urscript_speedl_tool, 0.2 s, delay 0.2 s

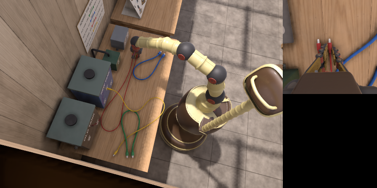R 39 1430 913, 6 98 20, 96 0 -27, 13. Base. Camera 1454, 5 93 36, 100 -5 0

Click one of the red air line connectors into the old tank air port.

speedl(in_tool([-0.050, -0.001, -0.207, 0.11, 0.10, -0.41]), a=5)
rq_move(255)
set_base([0.000, 0.000, 0.00])
